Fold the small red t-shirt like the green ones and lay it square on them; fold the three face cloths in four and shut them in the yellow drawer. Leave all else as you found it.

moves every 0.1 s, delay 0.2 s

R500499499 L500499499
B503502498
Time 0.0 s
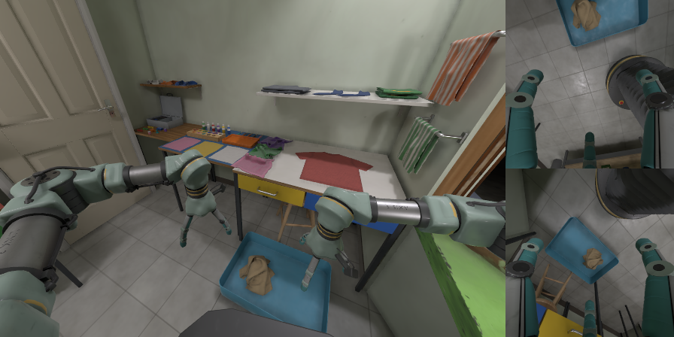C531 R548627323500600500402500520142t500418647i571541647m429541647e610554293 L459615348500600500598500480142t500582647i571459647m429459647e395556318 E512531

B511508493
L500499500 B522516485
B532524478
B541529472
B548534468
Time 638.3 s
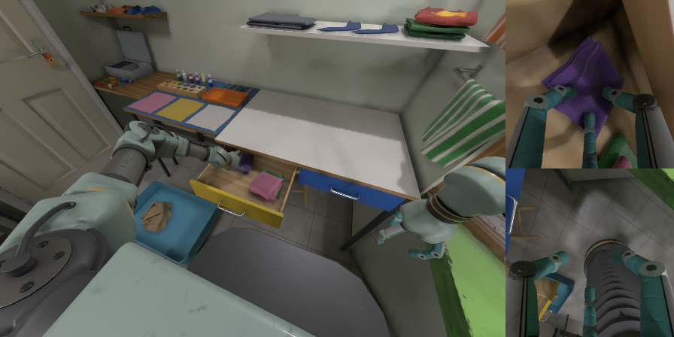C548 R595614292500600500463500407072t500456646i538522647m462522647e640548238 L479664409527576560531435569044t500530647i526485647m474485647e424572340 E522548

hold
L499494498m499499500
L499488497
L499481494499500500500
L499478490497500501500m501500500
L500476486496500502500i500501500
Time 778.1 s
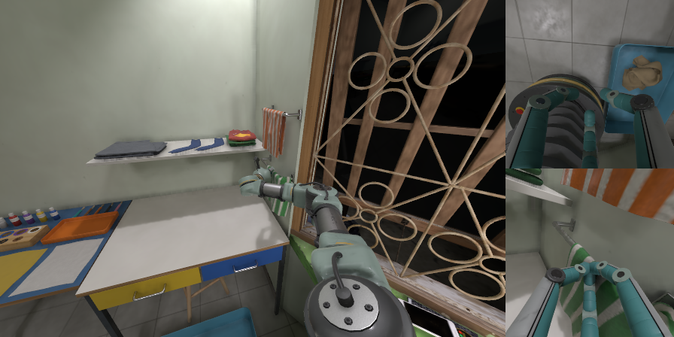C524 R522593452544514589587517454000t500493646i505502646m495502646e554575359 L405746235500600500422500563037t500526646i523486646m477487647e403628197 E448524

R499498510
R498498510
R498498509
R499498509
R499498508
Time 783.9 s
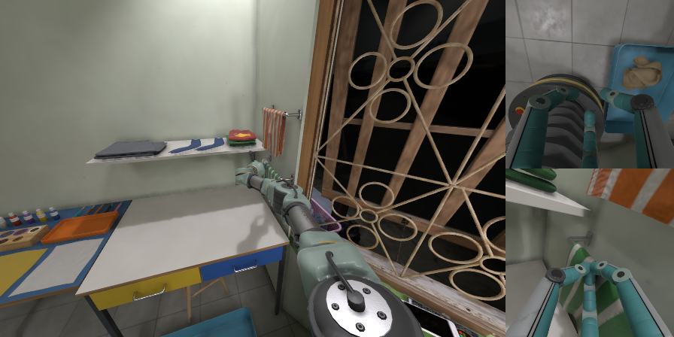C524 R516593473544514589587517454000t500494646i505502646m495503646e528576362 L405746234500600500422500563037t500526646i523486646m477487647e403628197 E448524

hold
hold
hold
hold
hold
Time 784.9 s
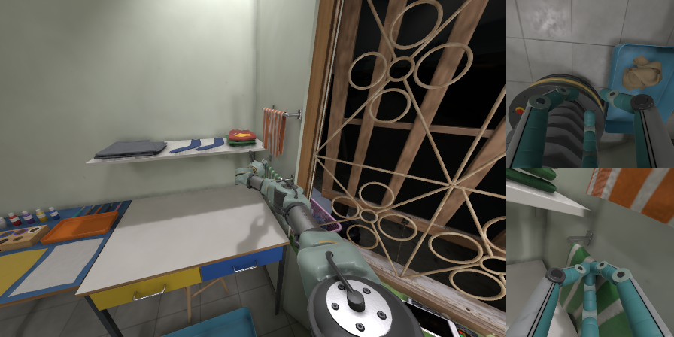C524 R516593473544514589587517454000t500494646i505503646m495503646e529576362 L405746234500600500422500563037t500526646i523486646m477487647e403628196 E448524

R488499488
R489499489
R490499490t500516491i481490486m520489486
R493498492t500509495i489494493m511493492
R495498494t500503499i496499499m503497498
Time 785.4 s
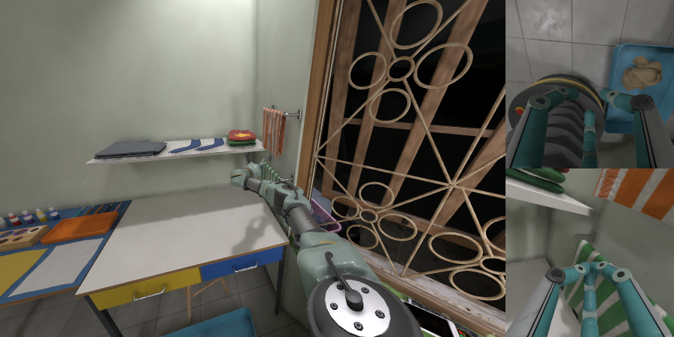C524 R510594469544514589587517454000t500494646i505503646m495503646e529577362 L405746234500600500422500563037t500526646i523486646m477487647e403628196 E448524

Rt500502498i497499498
hold
Rm504497497
hold
hold
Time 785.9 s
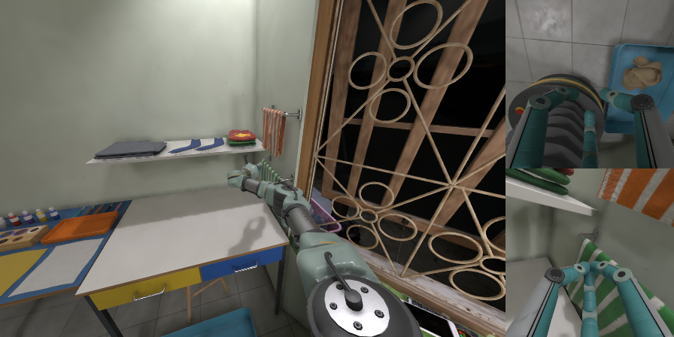C524 R508594467544514589587517454000t500492647i507504647m493503647e528577362 L405746234500600500422500563037t500526646i523486646m477487647e403628196 E448524

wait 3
R500497497
hold
R501497497
hold
R501498497
Ri495499498
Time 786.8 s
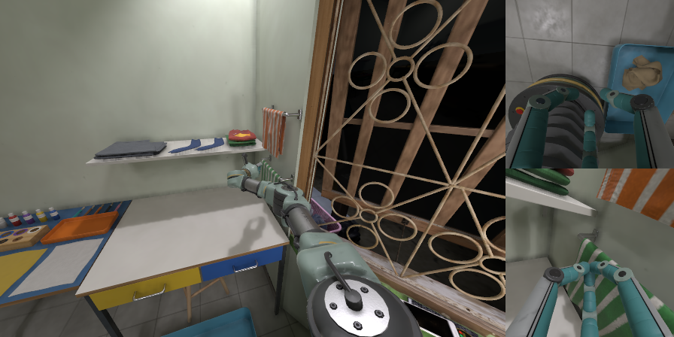C524 R508594467544514589587517454000t500492646i507503646m493503646e528577362 L405746234500600500422500563037t500526646i523486646m477487647e403628196 E448524

R498500494499499500500t500501499i498500499m502498499
R494503487499496501500t500490501i508506501m491505501
R487508477498493501500t500478501i520512501m480511501
R482513468497490501500t500475500i523514500m477513500e525504498
R479517462496489501500e524502498
R479518460495488502500e524503497
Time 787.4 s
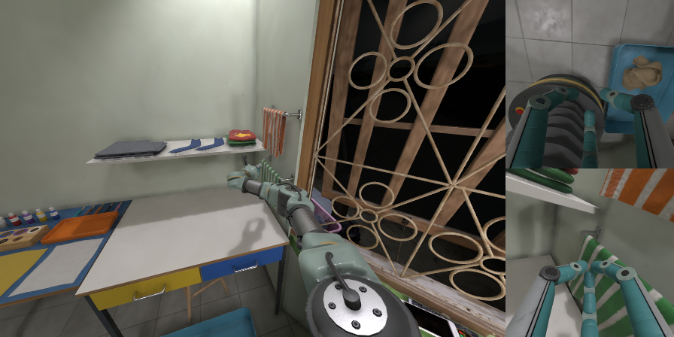C524 R506595463540515590589517457014t500483647i512508647m487507647e533578361 L405746234500600500422500563037t500526646i523486646m477487647e403628196 E448524

R480520459495488502500i503502500
R482521460495487502500m499501500
R485523460496488501500t500501500i500499500m501501500
R486523460495490500500
R485523459495491500500
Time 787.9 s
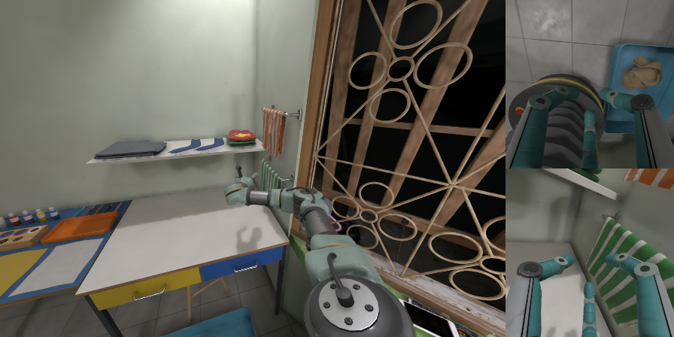C524 R495605446522523595595517474053t500465646i530518647m470517647e545580360 L405746234500600500422500563037t500526646i523486646m477487647e403628197 E448524

R484521460495491500500
R483522460495491500500
R483522460495491500500
R483522460495491500500
R485523460495491500500
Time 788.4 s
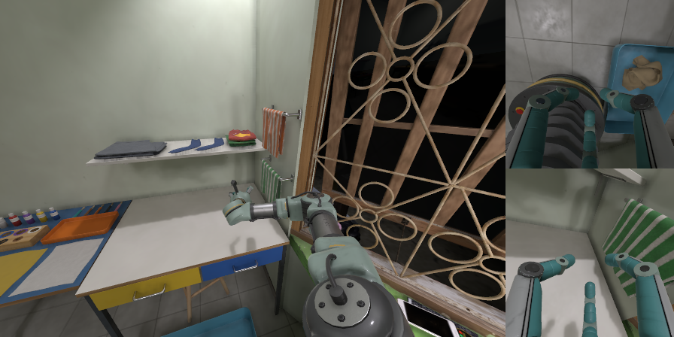C524 R488616429507530595598516488052t500466646i530517646m471517647e551582358 L405746235500600500422500563037t500526646i523486646m477487647e403628197 E448524

R487524460495491500500
R488525460495491500500
R489523462495492500500
R489520466496493500500
R491516473497494500500
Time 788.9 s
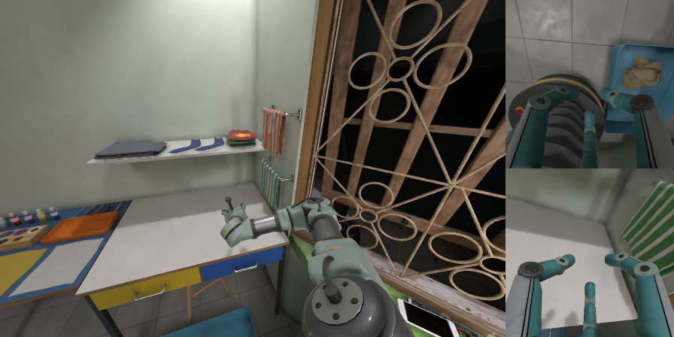C524 R481628411493537592599515501052t500466646i530517646m471517647e552586357 L405746235500600500422500563037t500526646i523486646m477487647e403628197 E448524

R494512480498496500500
R497506487498497500500
hold
R500499497
hold
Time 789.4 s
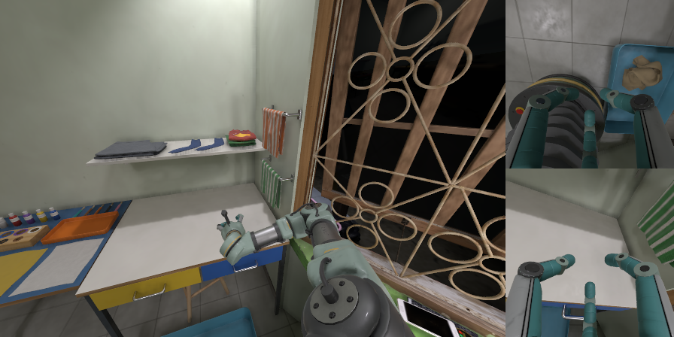C524 R477636399485542590598516509052t500466646i530517646m471517647e552590356 L405746235500600500422500563037t500526646i523486646m477487647e403628197 E448524

hold
hold
hold
R500498499
hold
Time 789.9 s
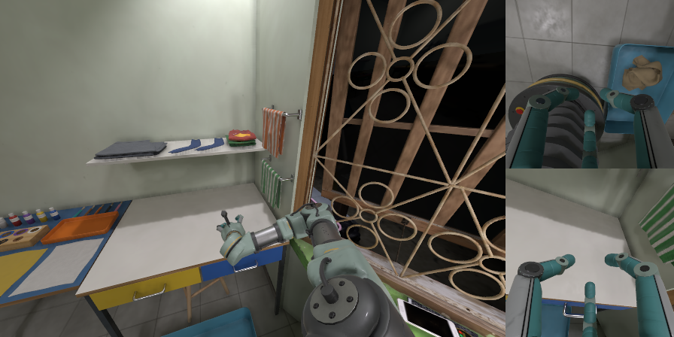C524 R477636399485543589598515509052t500466646i530517646m471517647e552590356 L405746235500600500422500563037t500526646i523486646m477487647e403628197 E448524

hold
R500499499
hold
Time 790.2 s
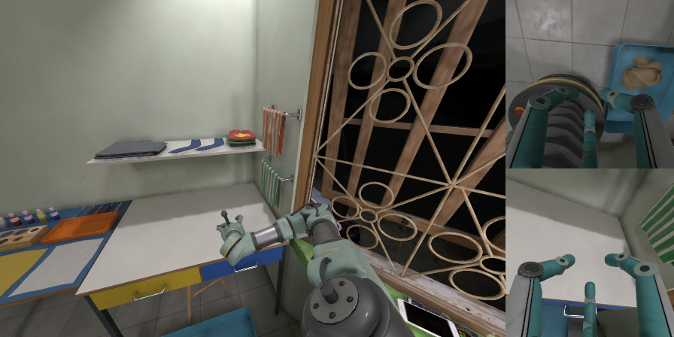C524 R477636399485543589598516509052t500466646i530517646m471517647e552590356 L405746235500600500422500563037t500526646i523486646m477487647e403628197 E448524

hold
hold
hold
hold
hold
hold
hold
hold
hold
hold
hold
hold
hold
R500498499
done
